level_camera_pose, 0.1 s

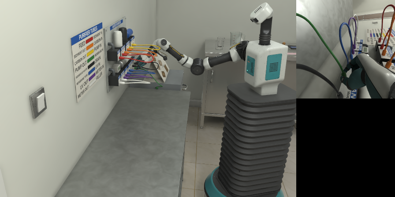R -71 634 1985, -71 69 14, -19 0 -98, 1, tips 16 36 123, 16 59 124, 6 45 63, -10 43 56, -22 42 51. Base. Camera 1668, 0 40 92, 100 0 0
R482658746429569514481500402001t500500500i500500500m500500500r500500500l500500500 B500500500

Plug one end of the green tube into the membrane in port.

R482658746429569514481500402000t505535482i508466481m500500501l501499501
